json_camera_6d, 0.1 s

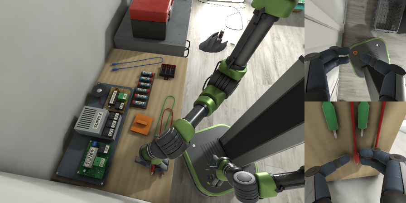R 2 273 688, 6 68 73, 98 12 -18, 20, tips 0 -20 129, 12 18 130, -12 18 130. L 267 329 778, -23 47 85, 13 -85 51, 21, tips 0 19 130, 12 -19 130, -12 -19 130. Base. Camera 1585, -3 -51 -86
{"right": {"position": [0.002, 0.273, 0.688], "rotation": [0.210, -0.719, 0.662, 0.976, 0.116, -0.184], "gripper": 0.020, "thumb": [0.000, -0.020, 0.129], "index": [0.012, 0.018, 0.130], "middle": [-0.012, 0.018, 0.130]}, "left": {"position": [0.267, 0.329, 0.778], "rotation": [-0.964, -0.230, -0.134, 0.133, -0.851, 0.507], "gripper": 0.021, "thumb": [0.000, 0.019, 0.130], "index": [0.012, -0.019, 0.130], "middle": [-0.012, -0.019, 0.130]}, "base": [0.000, 0.000, 0.000]}

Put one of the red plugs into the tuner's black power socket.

{"right": {"position": [0.003, 0.274, 0.690], "rotation": [0.210, -0.719, 0.662, 0.976, 0.116, -0.184], "gripper": 0.021, "thumb": [0.000, -0.020, 0.129], "index": [0.012, 0.018, 0.130], "middle": [-0.012, 0.018, 0.130]}, "left": {"position": [0.267, 0.329, 0.778], "rotation": [-0.964, -0.230, -0.135, 0.133, -0.851, 0.508], "gripper": 0.022, "thumb": [0.000, 0.020, 0.130], "index": [0.012, -0.019, 0.131], "middle": [-0.012, -0.019, 0.131]}, "base": [0.000, 0.000, 0.000]}
